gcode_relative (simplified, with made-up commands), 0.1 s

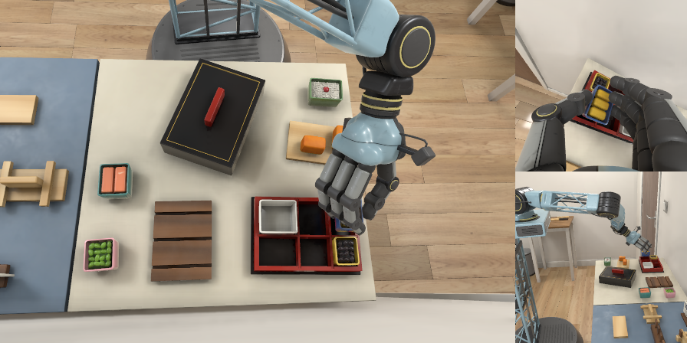R 842 156 106, 72 -14 -68, 14 -93 34, 28, tips 0 -28 176, 30 23 178, 0 24 177, -30 28 178. Camera 939 -83 703, -31 12 -94, 16 98 7

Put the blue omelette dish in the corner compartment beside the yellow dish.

G91 G1 X-0.9 Y1.2 Z-5.2 A0.0 B0.0 C0.5 S25.1
